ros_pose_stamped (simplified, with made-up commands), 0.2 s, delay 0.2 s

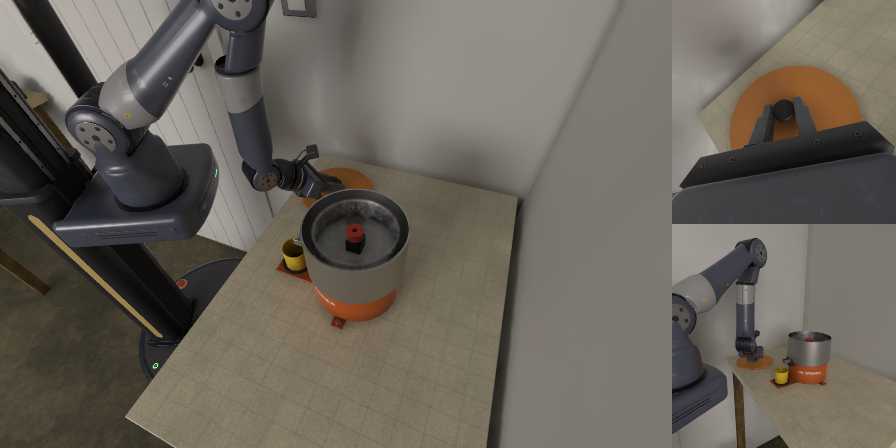R 481 74 33, 71 40 -58, 50 -87 1, 29. Camera 493 -596 621, -2 67 -74, 100 -4 -6
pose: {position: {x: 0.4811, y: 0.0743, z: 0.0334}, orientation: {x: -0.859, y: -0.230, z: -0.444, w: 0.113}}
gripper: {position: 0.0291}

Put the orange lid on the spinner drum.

pose: {position: {x: 0.4808, y: 0.0736, z: 0.0579}, orientation: {x: -0.860, y: -0.227, z: -0.443, w: 0.114}}
gripper: {position: 0.0000}
